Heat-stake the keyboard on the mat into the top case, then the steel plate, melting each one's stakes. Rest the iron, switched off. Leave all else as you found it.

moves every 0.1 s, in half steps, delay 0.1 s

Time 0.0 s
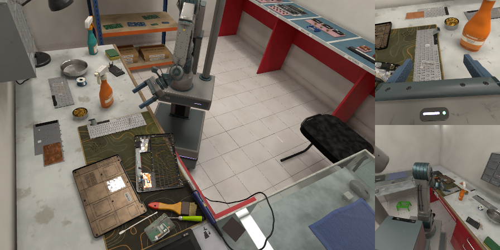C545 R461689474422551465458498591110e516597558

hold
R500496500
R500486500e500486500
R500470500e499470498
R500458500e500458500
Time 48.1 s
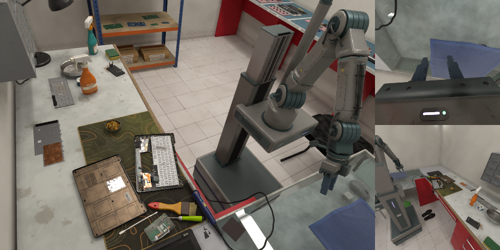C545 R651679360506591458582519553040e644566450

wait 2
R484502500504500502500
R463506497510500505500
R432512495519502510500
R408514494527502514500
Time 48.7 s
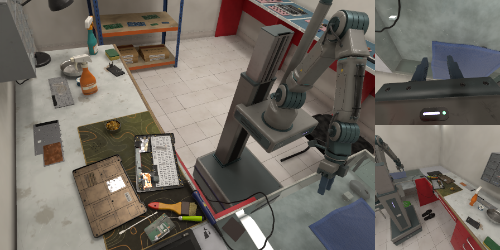C545 R648680360504592461582519554040e644566449

R393516494533502517500
R384518494533504517497
R383518492534504515497
R383516495536504517500
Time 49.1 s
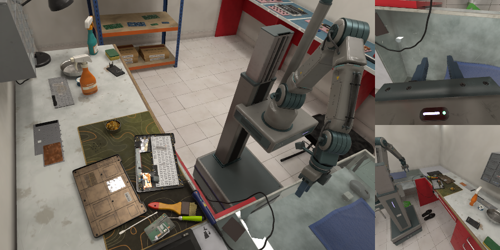C545 R622684359491599486581515557037e640572433

R383516495534502518500
R384514494534502518500
R384514494534504518500
R384514494533504517500
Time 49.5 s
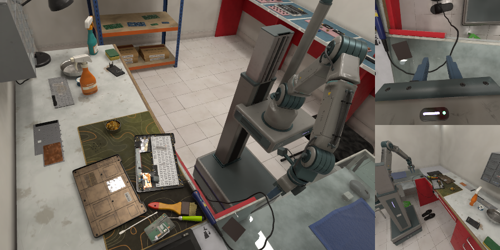C545 R600687358480598510580510558037e636579421

R384512494533502517500
R383512492534502518500
R383512492534502518500
R384512494534502518497
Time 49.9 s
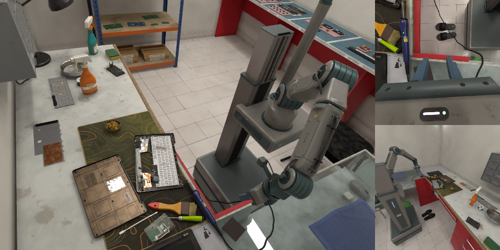C545 R571690356468587537581505559037e626598401

R384510494533502517500
R390510491531502518500
R411514494526502515500
R441518495516500510500
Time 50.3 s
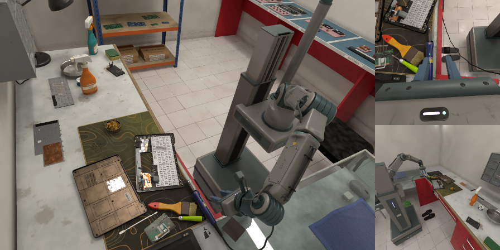C545 R549692355460573556582501558034e617616392

R469516498508500506500
R490514498
hold
hold
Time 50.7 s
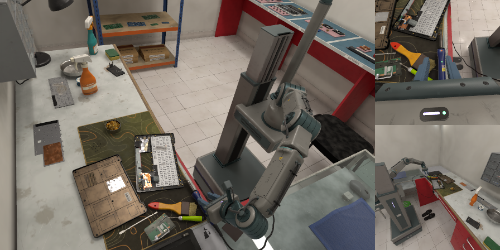C545 R541696354457566562582500557034e612628388

R500500500
hold
R501502502
R498506507
